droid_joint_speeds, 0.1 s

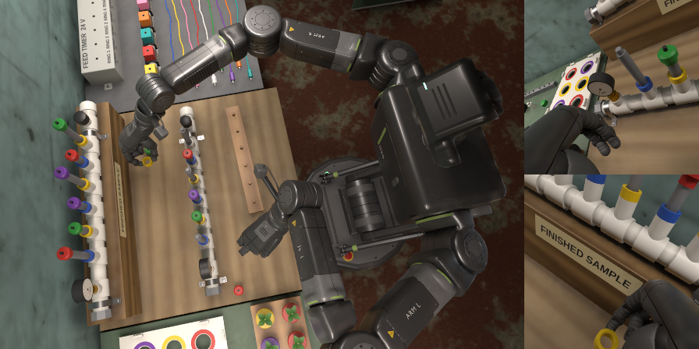R joints 101 31 -90 59 95 -51 20, 716 -164 77, -6 29 -96, 98 20 -1, 11, tips 15 29 124, 15 66 125, 6 44 71, -10 40 63, -21 39 56. L joints 121 28 -101 122 74 -99 121, 456 101 111, 0 0 -100, -86 -50 0, 40, tips 15 -19 124, 24 -74 125, 6 -75 126, -10 -40 66, -21 -39 59. Torso joints 180. Base. Camera 464 193 991, -6 -27 -96, -98 19 0

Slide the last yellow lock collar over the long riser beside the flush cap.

[0.40, 0.46, -0.08, 0.91, -0.40, -0.26, 1.01, 1.00, 0.009, 0.015, -0.001, 0.005, -0.010, -0.002, 0.000, 0.001, -0.016, 0.000, 0.000, 0.000, -0.005, 0.011, -0.016, 0.00, 0.00, 0.00, -0.01, 0.00, 0.00, -0.01, 0.58, 0.000, 0.000, 0.000, 0.000, 0.000, 0.000, 0.000, 0.000, 0.000, 0.000, 0.000, 0.000, 0.000, 0.000, 0.000, -0.001, 0.000, 0.000, 0.00]
